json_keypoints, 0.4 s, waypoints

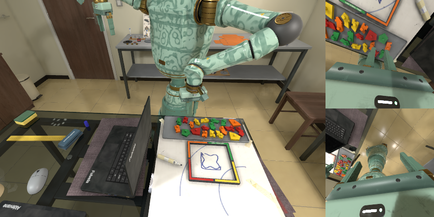R 386 -144 1207, 0 0 -100, 0 -100 0, 110. L 269 353 912, 0 0 -100, 83 -55 0, 24. Base. Camera 733 708 1390, -49 -60 -63, -76 65 -3
{"right": {"points": [385.8, -143.6, 1327.3, 385.9, -78.7, 1207.3, 385.9, -208.7, 1207.3]}, "left": {"points": [269.5, 352.6, 1031.7, 287.3, 340.4, 911.6, 250.5, 364.8, 911.8]}, "base": [0.0, 0.0, 0.000]}

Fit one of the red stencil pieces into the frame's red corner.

{"right": {"points": [386.1, -143.6, 1327.1, 386.1, -78.7, 1207.0, 386.1, -208.7, 1207.1]}, "left": {"points": [242.2, 390.4, 933.7, 262.8, 382.2, 813.7, 222.4, 399.9, 813.7]}, "base": [0.1, 0.0, 0.000]}
